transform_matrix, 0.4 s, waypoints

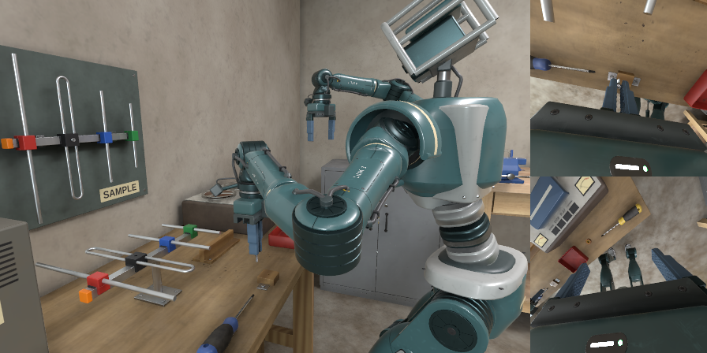R 457 -85 305, 0 0 -100, 0 -100 0, 110. L 249 414 87, -1 0 -100, 44 -90 0, 8. Base. Camera -249 823 366, 74 -65 -18, -67 -75 -2
right matrix: 1.000 -0.001 0.000 0.457 -0.001 -1.000 0.001 -0.085 0.000 -0.001 -1.000 0.305; gripper: 0.110
left matrix: 0.898 0.441 -0.007 0.249 0.441 -0.898 -0.002 0.414 -0.007 -0.001 -1.000 0.087; gripper: 0.008
base: 0.000 0.000 0.000

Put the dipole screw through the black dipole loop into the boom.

left matrix: 0.897 0.441 -0.008 0.300 0.441 -0.898 -0.004 0.550 -0.009 0.000 -1.000 0.169; gripper: 0.000
